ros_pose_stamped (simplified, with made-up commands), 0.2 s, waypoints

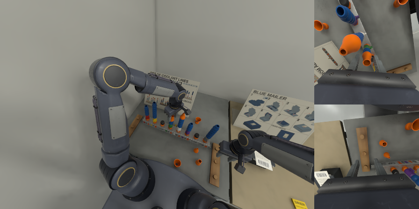R 321 -225 152, 0 0 -100, 0 100 0, 45. L 432 96 177, 0 0 -100, -87 50 0, 42. Base. Camera 44 31 742, 60 27 -75, 40 -92 0
right_pose: {position: {x: 0.3213, y: -0.2248, z: 0.1521}, orientation: {x: 0.000, y: 1.000, z: -0.001, w: 0.001}}
right_gripper: {position: 0.0449}
left_pose: {position: {x: 0.4315, y: 0.0955, z: 0.1772}, orientation: {x: -0.501, y: 0.866, z: 0.001, w: 0.000}}
left_gripper: {position: 0.0419}
base: {forward: 0.0000, left: 0.0000, turn_left: 0.000}

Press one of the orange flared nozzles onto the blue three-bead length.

right_pose: {position: {x: 0.3213, y: -0.2247, z: 0.1517}, orientation: {x: 0.000, y: 1.000, z: -0.001, w: 0.001}}
left_pose: {position: {x: 0.4311, y: 0.0958, z: 0.1776}, orientation: {x: -0.501, y: 0.866, z: 0.001, w: 0.000}}
base: {forward: 0.0001, left: 0.0001, turn_left: 0.000}
